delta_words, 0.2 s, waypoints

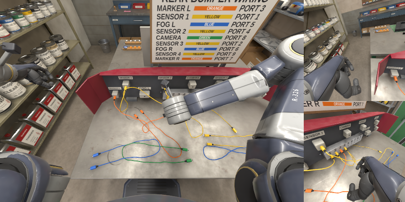R 101 453 277, -30 91 27, 89 17 42, 29, tips 16 16 107, 16 78 108, 6 44 74, -10 40 66, -21 39 59. L -446 332 364, 33 93 19, 50 0 -87, 15, tips 18 -26 106, 17 -69 107, 6 -44 74, -10 -41 66, -22 -40 59. Base. Head 0 52. Camera 1435, 0 79 61, 100 0 0

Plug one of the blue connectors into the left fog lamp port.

R left 2 down 1 near 1 ccw 1 close 2t500502500i500498500m499500500r500500500l500500500 L right 0 tipaway 0t500500500i500499500m500500500r500500499l500500500 B500500500 E499500
